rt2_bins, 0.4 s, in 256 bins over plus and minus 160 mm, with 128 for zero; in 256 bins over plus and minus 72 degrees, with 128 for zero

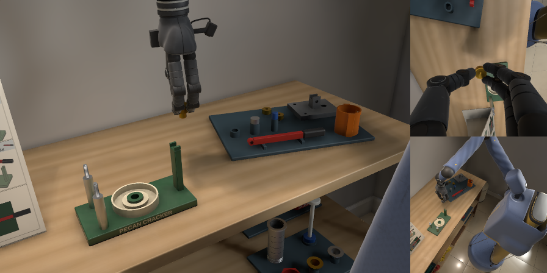R 618 170 177, 0 -1 -100, -98 17 0, 13, tips 0 -17 175, 15 19 177, -15 18 177. Camera -75 464 481, 79 -40 -46, -47 -88 -4

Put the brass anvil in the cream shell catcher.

0 90 209 107 128 128 129 255 128 128 128 128 128 128 128 128 128
